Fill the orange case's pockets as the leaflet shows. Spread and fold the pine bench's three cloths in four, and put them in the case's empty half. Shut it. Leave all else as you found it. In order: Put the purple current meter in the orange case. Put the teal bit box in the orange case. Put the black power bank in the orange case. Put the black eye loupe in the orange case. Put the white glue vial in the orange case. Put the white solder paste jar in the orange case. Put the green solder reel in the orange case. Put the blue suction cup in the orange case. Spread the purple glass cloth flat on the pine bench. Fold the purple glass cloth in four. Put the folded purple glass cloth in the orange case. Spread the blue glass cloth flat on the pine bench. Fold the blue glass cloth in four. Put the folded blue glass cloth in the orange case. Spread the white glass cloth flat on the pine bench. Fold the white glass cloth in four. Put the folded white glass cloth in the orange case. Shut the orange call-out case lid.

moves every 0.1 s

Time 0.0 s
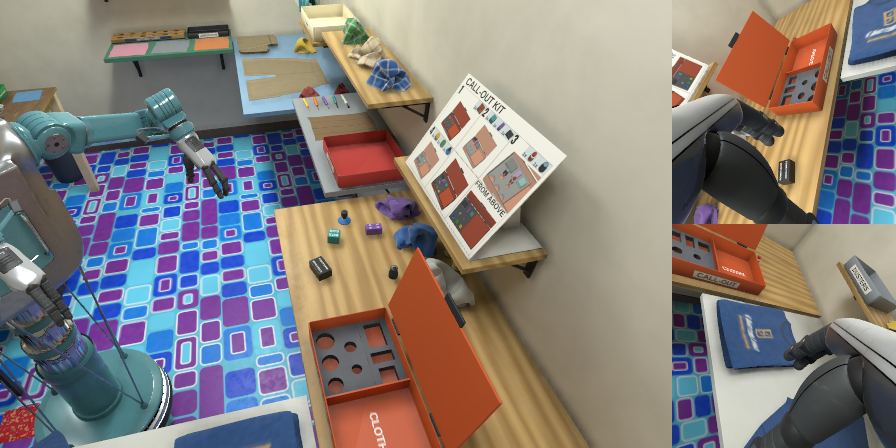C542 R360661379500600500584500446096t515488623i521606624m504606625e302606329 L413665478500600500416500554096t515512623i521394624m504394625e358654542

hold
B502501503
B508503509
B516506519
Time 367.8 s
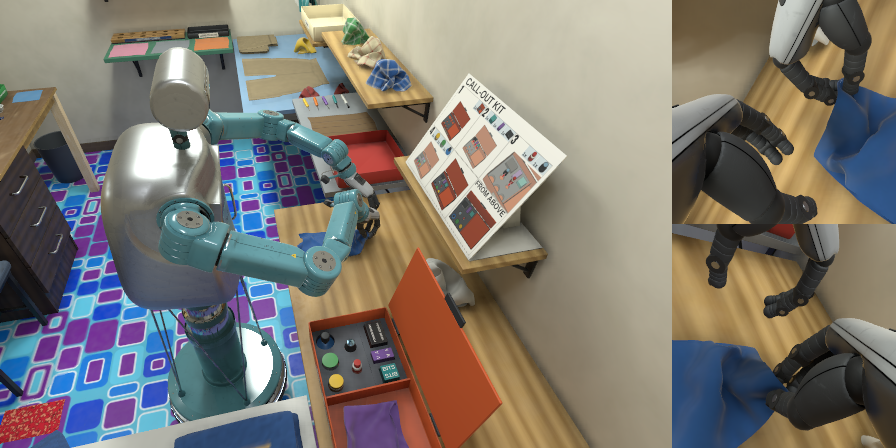C542 R524733503498600497573504568000t517545622i523556624m504555624e488682417 L521730530498600497406499535046t515484625i521423625m504423626e441677584

L512510491492492504500t500499500i500501500
L514513490491490505500
L513514491491490505500
L509514491493492504500
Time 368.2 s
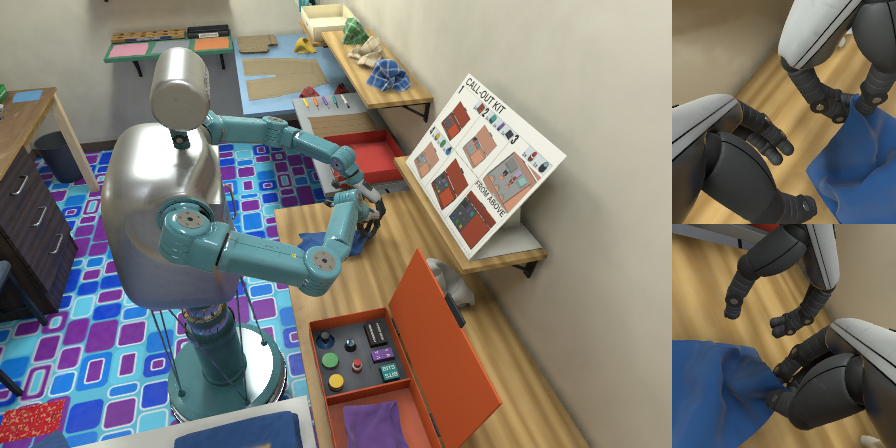C542 R524733503498600497573504568000t517545622i523556624m504555624e488682417 L526735526492598484403496522045t515483625i521423625m504423626e445681578

L506514492495495502500
L503514493
L500514494
L498513495
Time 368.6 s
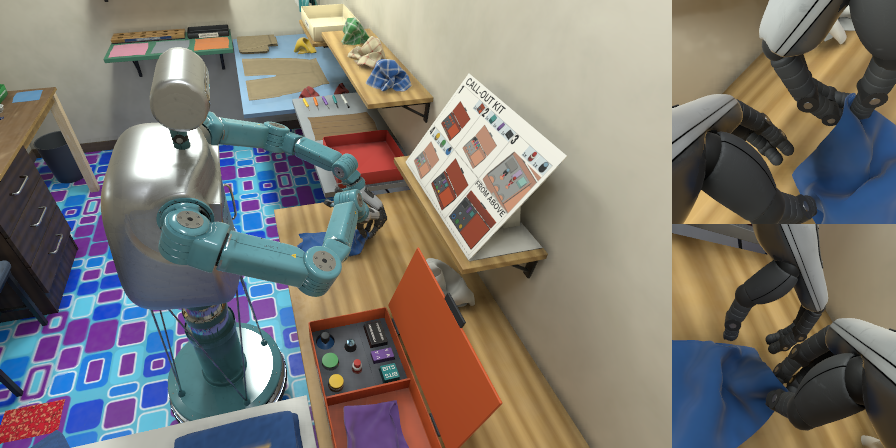C542 R524733503498600498573504568000t517545622i523556624m504555624e488682417 L527741523491598481402495520045t515483625i521424625m504423626e446684575

L498513495500500500500
L498512495
L499510496
L499507498
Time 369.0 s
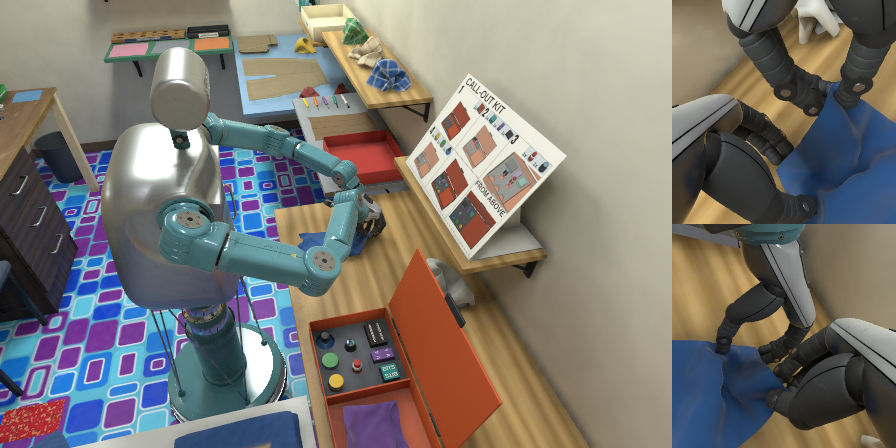C542 R524733503498600498573504568000t517545622i523556624m504555624e488682417 L527745521491598480402495520045t515483625i521424625m504423626e446687573

L499505499
hold
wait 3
L500501499
L500502499
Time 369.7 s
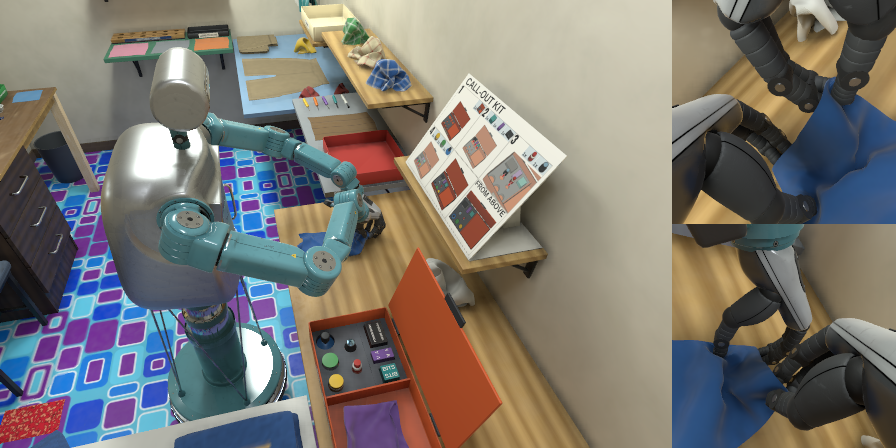C542 R524733503498600498573504568000t517545622i523556624m504555624e488682417 L526746521491598480402495520045t515483625i521424625m504423626e446687573

L500503499
Lt500498500i500501500m500501500
L499503500t500494499i500504499m500502499
Lt501487498i500508499m500504499
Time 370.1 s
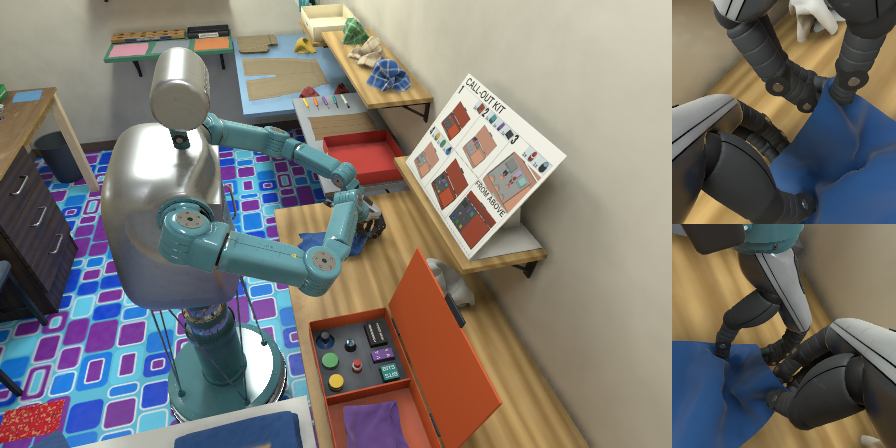C542 R524733503498600498573503568000t517545622i523556624m504555624e488682417 L527747520492598480402495520039t515479624i521426625m504425624e446688572

Lt501483496i500511498m500506499
Lt501487498
Lt499508502i500496501m500499502
L500502500t499510503i500496502m500501502
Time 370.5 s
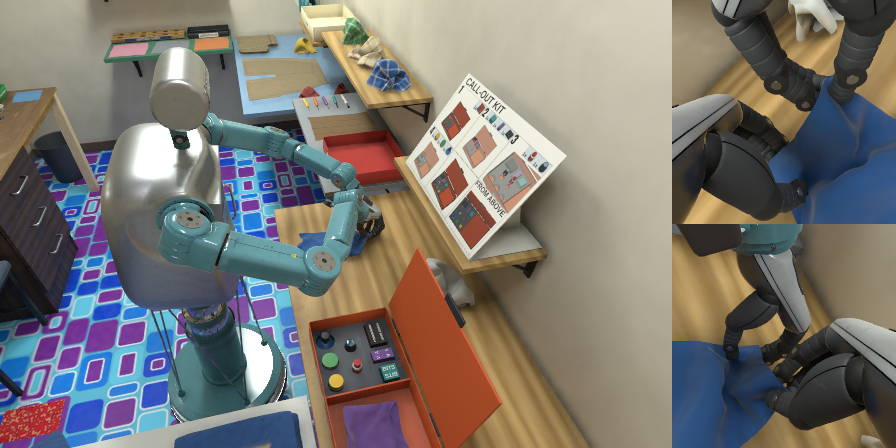C542 R524733503498600498573503568000t517545622i523556624m504555624e488682417 L526747520491598480402495520026t515471623i521431625m504429624e446688572

hold
Lt500499500i500503500m500503501
Lt500494499m499500500
Lt501486497i500507498m500503499
Lt501483496i500510498m500504499
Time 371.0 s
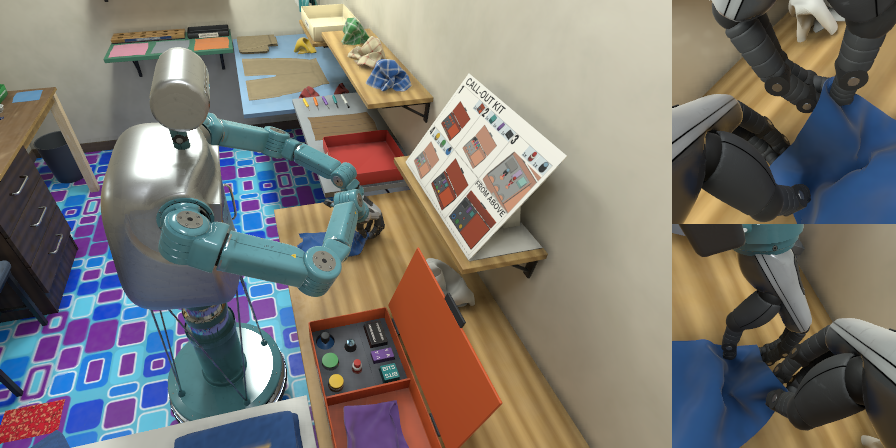C542 R524733503498600498573503568000t517545622i523556624m504555624e488682417 L527747520492598480402496520023t515470623i521434625m504431624e446688572

L499502501t502479493i499513496m500507498
L499501500t502483493i499511496m500507498
L499501500t501490496m500506499
Lt501495499i500505499m500502501
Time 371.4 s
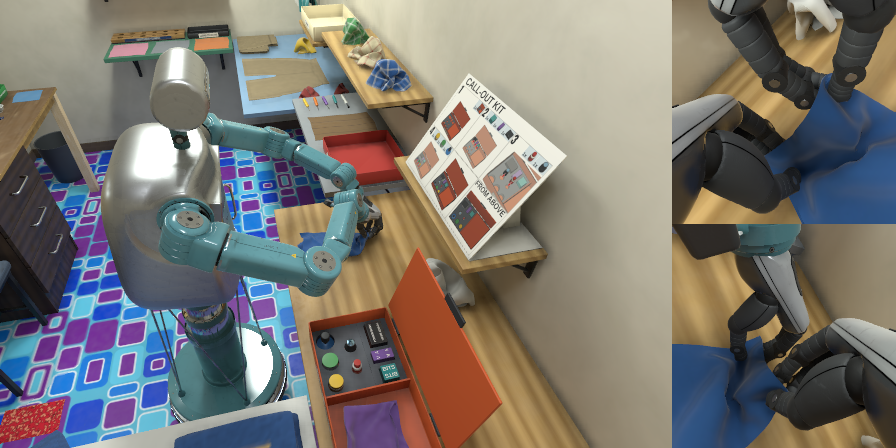C542 R524733503498600498573504568000t517545622i523556624m504555624e488682417 L526747520491598481402495520001t516456620i520442623m504439622e445688572

L500501500t500501501i500502500m500499501
L500502500t499506503i500499502m500498502
hold
Lt500505502
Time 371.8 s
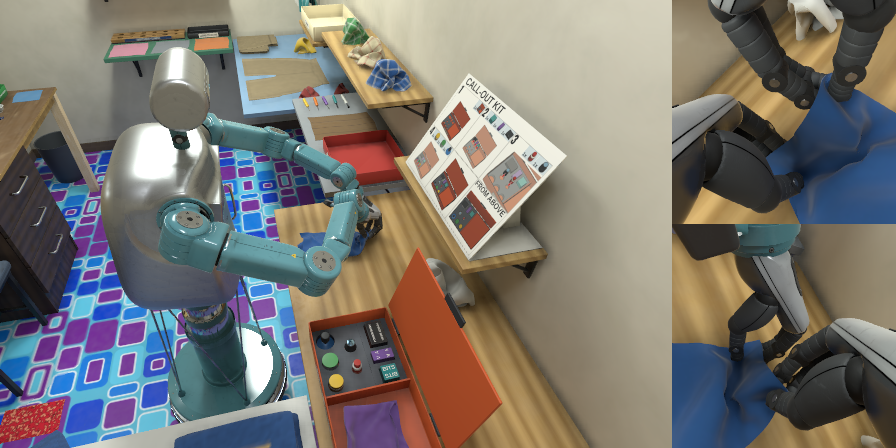C542 R524733503498600498573503568000t517545622i523556624m504555624e488682417 L526747520491598480402495520006t515461623i521440625m504440623e445688572

L500503499t500503501m500498502
hold
Lt500499500i500501500m500498502
L499502500
Lt501493498i500505498m500500501
Lt501486495i500510497m500503500
Lt502480491i500514494m500506498
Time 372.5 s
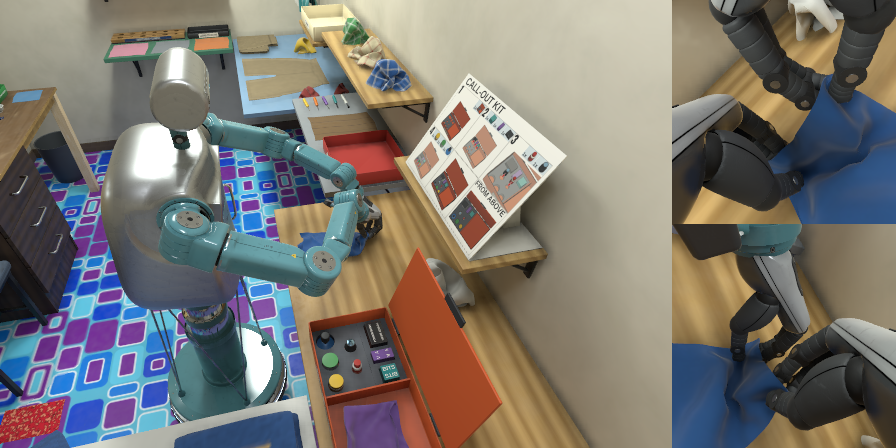C542 R524733503498600498573504568000t517545622i523556624m504555624e488682417 L526747520491598481402495520001t516458622i521444624m504441623e445688572

Lt502480491
Li499514494m500506498
Lt502480490
Lt502479490
Li499515494
hold
Lm500506498
Lt502479490i499516493
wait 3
Lt502478490
hold
hold
R500499500 L499501500
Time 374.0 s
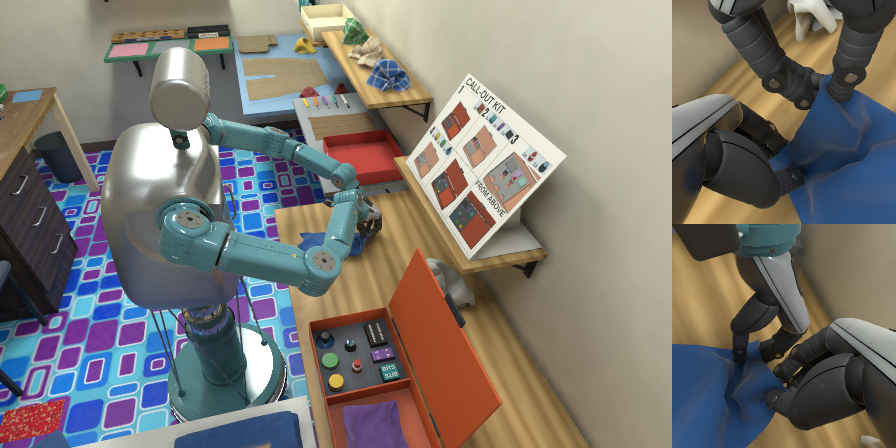C542 R524733503498600498573503568000t517545622i523556624m504555624e488682417 L526747520491598480402495520000t517457622i522443625m504444623e445688572

R499498499 L498498501
R499497499 L497493501
R498496498 L496487502
R497495498 L495485502501501499500t501484493i498512495m501504499
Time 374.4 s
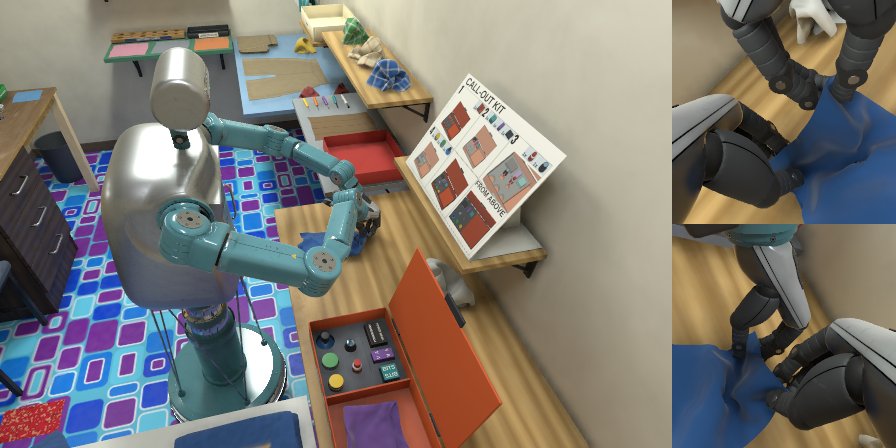C542 R523732503498600498573503568000t517545622i523556624m504555624e489681416 L525744521491598481402495520000t517457622i522443625m504444623e445687574

R496495498 L492485502501502499500t500492497i499507498m500501500
R496496498501500501500 L490487502501504499500t500493498i499507498
R496496498502500501500 L489487502501504499500
R496496498502500501500 L489488502502504499500t500492497
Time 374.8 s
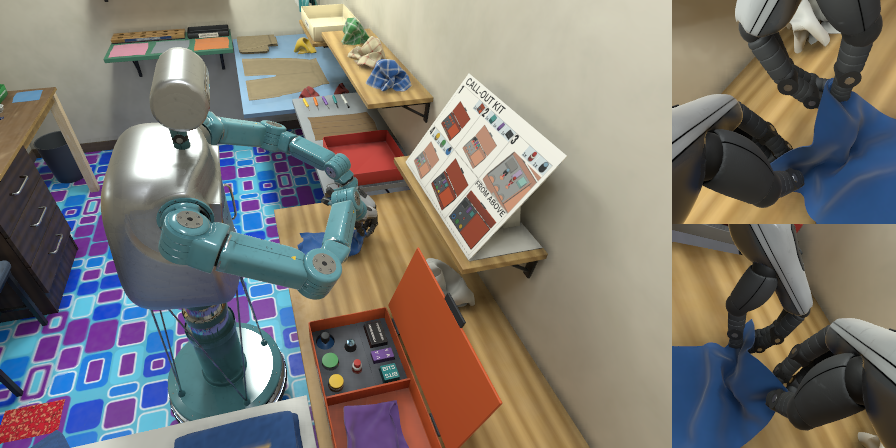C542 R521730502497600499573503568000t517545622i523556624m504555624e489681415 L521738522492598483403497524000t516458623i521443625m504443624e442685578

R495496498502500500500 L489487502502504498500t500491497
R496496498502500500500 L489488502502504498500
R496496498502500501500 L489488502501504499500
R496497498502500501500 L490489502501504499500
